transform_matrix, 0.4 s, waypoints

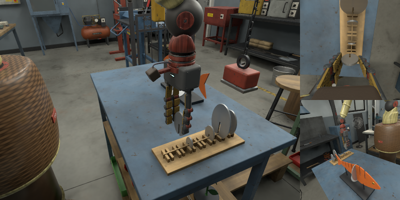R 572 -207 130, 0 0 -100, 21 -98 0, 50. Base. Camera 375 -613 459, 23 84 -50, 96 -29 -3
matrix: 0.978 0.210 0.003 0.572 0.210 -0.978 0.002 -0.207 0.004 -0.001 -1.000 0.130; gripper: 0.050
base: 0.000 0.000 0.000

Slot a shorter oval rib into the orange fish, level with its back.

matrix: 0.776 0.631 -0.003 0.634 0.631 -0.776 0.003 -0.097 0.000 -0.004 -1.000 0.198; gripper: 0.037
